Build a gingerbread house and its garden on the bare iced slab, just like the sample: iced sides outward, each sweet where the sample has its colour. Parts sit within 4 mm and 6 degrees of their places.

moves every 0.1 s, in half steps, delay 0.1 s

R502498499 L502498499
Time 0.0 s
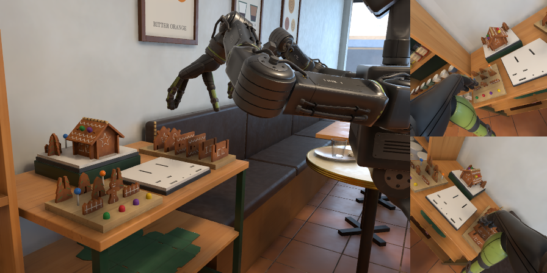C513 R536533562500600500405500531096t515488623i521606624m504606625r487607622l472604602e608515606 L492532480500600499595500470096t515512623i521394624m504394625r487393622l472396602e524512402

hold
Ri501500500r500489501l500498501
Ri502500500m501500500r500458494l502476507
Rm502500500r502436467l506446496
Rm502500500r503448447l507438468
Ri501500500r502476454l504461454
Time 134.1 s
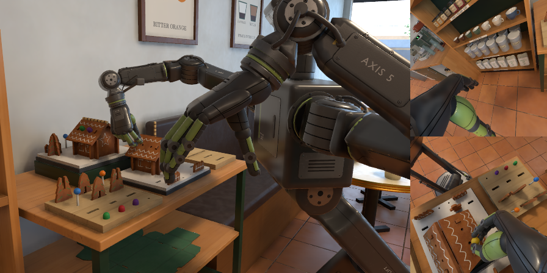C513 R442573553534576556509556418010t515533624i524557626m506559625r490542560l478540554e487512574 L501538364500600500599500513096t515512623i521394624m504394625r487393622l472396602e583531341

R505506506
R505506506
R505506506
R505506506
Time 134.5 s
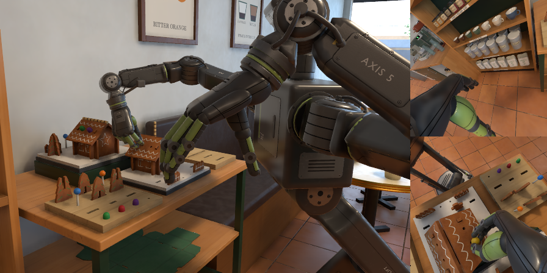C513 R443575554535575556509557418010t515533624i524557626m506559625r490542560l478540554e488513575 L501538364500600500599500513096t515512623i521394624m504394625r487393622l472396602e583531341

R505506506
R505506506
R504506507
R503504505
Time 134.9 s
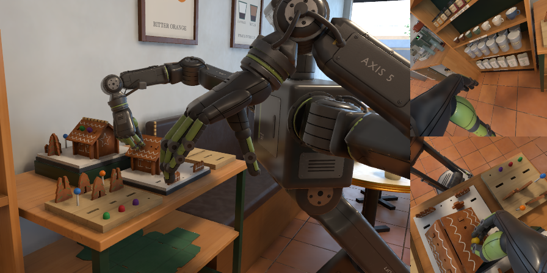C513 R444576556535575556509557418010t515533624i524557626m506559625r490542560l478540554e488514576 L501538364500600500599500513096t515512623i521394624m504394625r487393622l472396602e583531341

hold
hold
Rt501504499i499497499m500498499
Rt500501500i500499500m500499500
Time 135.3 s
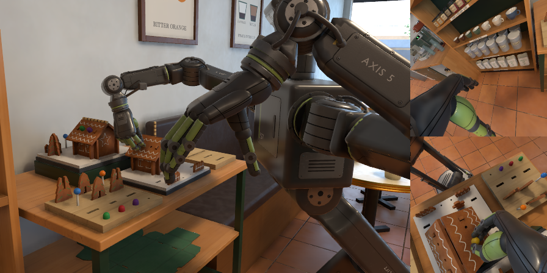C513 R444576556534575556509557418010t515533624i524557626m506559625r490542560l478540554e488514576 L501538364500600500599500513096t515512623i521394624m504394625r487393622l472396602e583531341

Rt500498500i500502500m500502500
Rt500497500i500504500m500504500
Rt500493500i500512500m500509500r500500501l500500501
Rt500490499i500516499m500510500r500499503l501499502
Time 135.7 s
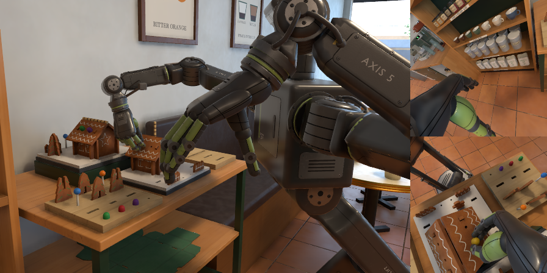C513 R444577556535575556509557418017t515530625i524559625m506563625r490542560l478540554e488514576 L501538364500600500599500513096t515512623i521394624m504394625r487393622l472396602e583531341

Rt500493499i500516499m500507500r500499505l501498503
Ri499512499l501498503
Rt501500500i500502500r500499503
Ri500496501m500502501l500500502
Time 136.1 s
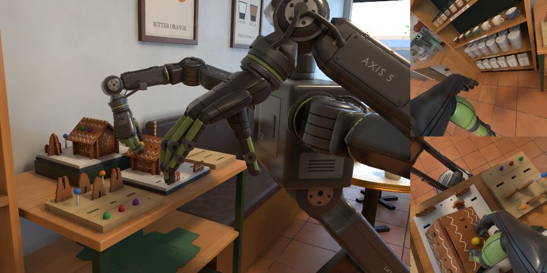C513 R444577556535575556509557418034t515523624i523576624m506569625r490541564l479538557e488514576 L501538364500600500599500513096t515512623i521394624m504394625r487393622l472396602e583531341

Rr500500502
Ri500495501
Rl500501501
Ri500497500
R500496500
R496488493m500499500
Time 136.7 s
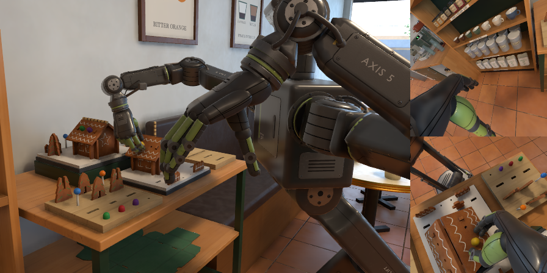C513 R444576556535575556509557418032t515523624i524569626m506571625r490541566l479539559e488514576 L501538364500600500599500513096t515512623i521394624m504394625r487393622l472396602e583531341

R493480477498498501500
R492480453495496503500i500501500
R494486429487490504500e488490479
R500500404470480508500e491498487
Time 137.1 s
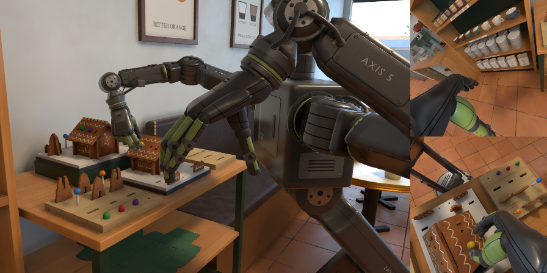C513 R442573548532577554510554417031t515523624i524569626m506570625r490541566l479539559e486512572 L501538364500600500599500513096t515512623i521394624m504394625r487393622l472396602e583531341

R506510390455472513500e495512498
R511516386448466517500e499524507
R511520386444464518500e496532506
R509524386444464517500e490536498
